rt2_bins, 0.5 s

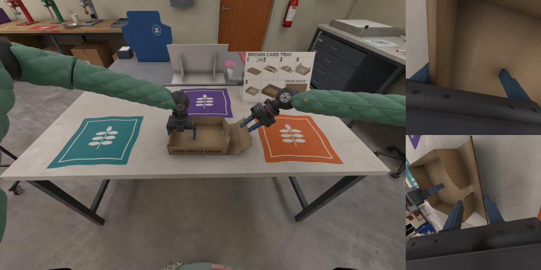R 688 -205 85, 2 64 -77, -2 -77 -64, 40. L 695 101 16, 0 2 -100, -2 -100 -2, 108. Base. Head 0 45. Camera 143 -2 588, 70 0 -71, 0 -100 0

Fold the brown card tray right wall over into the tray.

0 129 145 141 111 128 128 185 128 128 128 128 128 128 3 128 128 128 128 128
